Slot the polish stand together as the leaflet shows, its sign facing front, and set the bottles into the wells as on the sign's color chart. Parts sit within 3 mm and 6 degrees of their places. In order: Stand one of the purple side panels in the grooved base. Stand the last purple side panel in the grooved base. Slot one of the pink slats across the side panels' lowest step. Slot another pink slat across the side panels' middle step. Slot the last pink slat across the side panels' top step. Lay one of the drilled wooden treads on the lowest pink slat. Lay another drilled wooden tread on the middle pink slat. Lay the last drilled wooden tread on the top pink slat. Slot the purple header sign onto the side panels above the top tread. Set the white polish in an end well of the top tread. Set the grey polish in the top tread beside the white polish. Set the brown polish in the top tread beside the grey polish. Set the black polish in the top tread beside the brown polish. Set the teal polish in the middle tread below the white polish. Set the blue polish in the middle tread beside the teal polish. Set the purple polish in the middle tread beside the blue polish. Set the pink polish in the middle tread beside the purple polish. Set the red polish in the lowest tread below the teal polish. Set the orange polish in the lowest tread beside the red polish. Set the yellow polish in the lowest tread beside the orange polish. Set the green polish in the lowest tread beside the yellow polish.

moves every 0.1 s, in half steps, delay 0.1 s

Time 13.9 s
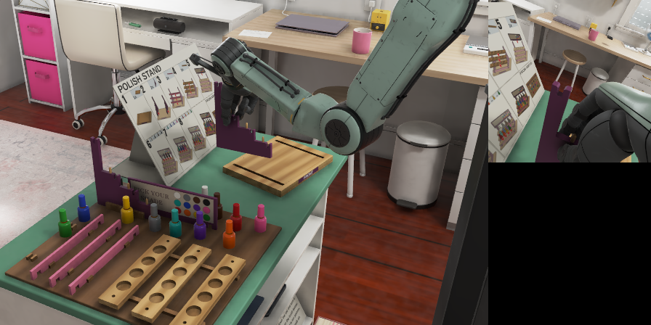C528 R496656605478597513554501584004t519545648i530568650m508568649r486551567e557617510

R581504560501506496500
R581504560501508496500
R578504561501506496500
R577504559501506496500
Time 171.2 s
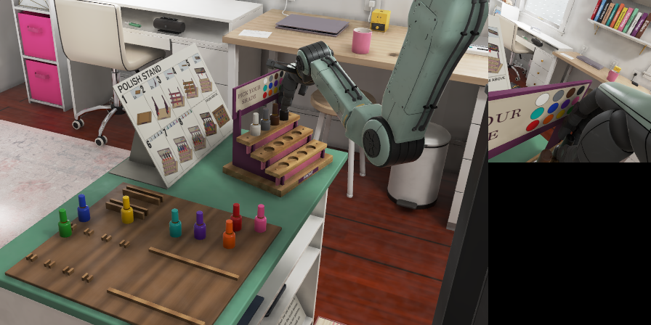C528 R533654628478595523516480597006t519544649i531570649m508569650r486552567e576623506

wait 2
Rt499509497i499497499m500495498
Rt500503499i500499500m500498499
Rt500499500i500501500m500501500
hold
Rt500499500i500501500m500501500
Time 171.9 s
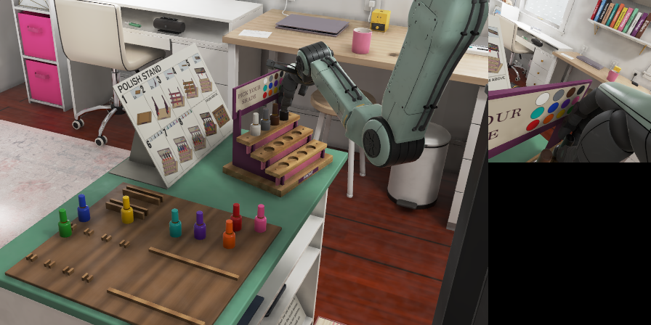C528 R533654628478595523516480597009t519542649i531571649m509570650r486552567e576623506

Ri500501500m500501500
Rt500498500i500503500m500503500
Rt500498500
hold
Rt500498500r500498505
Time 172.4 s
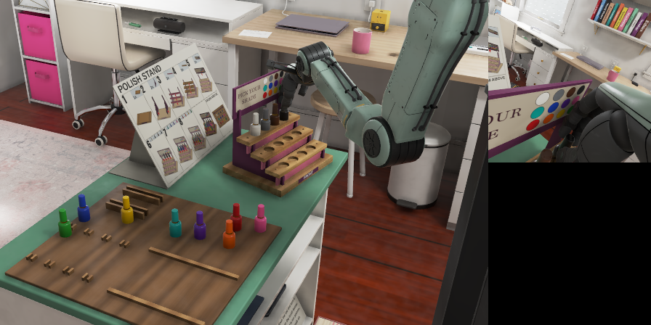C528 R533654628478595523516480597014t519540649i531574649m509573650r486552567e576623506

R498500499t500498500i500501500m500501500r500499506
R498486499t500496500i500503501m500504500r501499506
R500472500r501499506
R501466498r500498505
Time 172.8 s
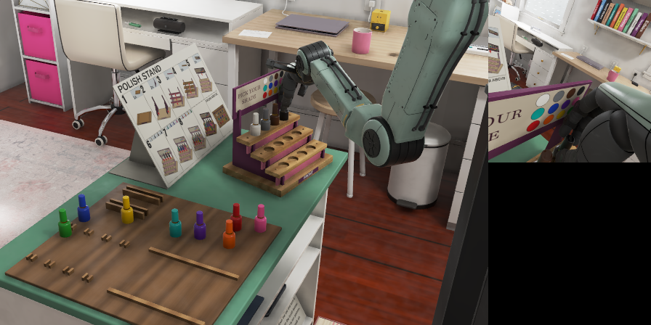C528 R532652628478595523516480597019t519537649i531576650m509575650r486551574e576623506

R498468495r500498505
R491476484
R483484471498502499500
R474492453498504499500
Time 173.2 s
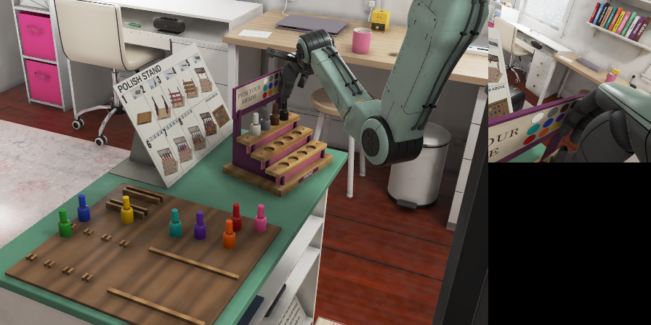C528 R531645625479595523516480597022t519536649i531577650m509577650r487548579e576623505

R467496438498504499500
R459500424496506501500
R451504415494506500500
R446510411494506498500
